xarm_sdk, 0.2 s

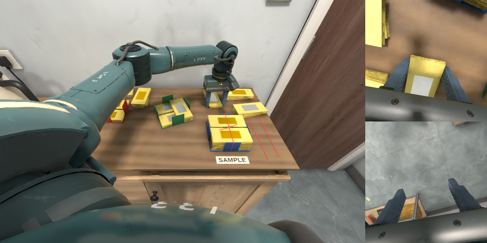R 252 -399 1039, 1 0 -100, 87 50 1, 76. L 597 228 877, 0 1 -100, -67 75 1, 56. Base. Head 35 45. Camera 96 47 1280, 58 41 -71, 57 -82 0
right.set_servo_cartesian([251.9, -399.1, 1039.2, 179.4, 0.4, 120.1])
right.set_gripper_position(587)
left.set_servo_cartesian([596.7, 228.2, 877.0, 179.3, 0.3, -138.2])
left.set_gripper_position(431)
base.move(0.0, 0.0, 0.0)
head.move(34.9, 45.0)

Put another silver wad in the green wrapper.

right.set_servo_cartesian([251.8, -399.2, 1039.2, 179.4, 0.4, 120.1])
left.set_servo_cartesian([595.9, 228.8, 911.6, 179.9, 0.2, -138.0])
left.set_gripper_position(409)
base.move(-0.1, 0.0, 0.0)
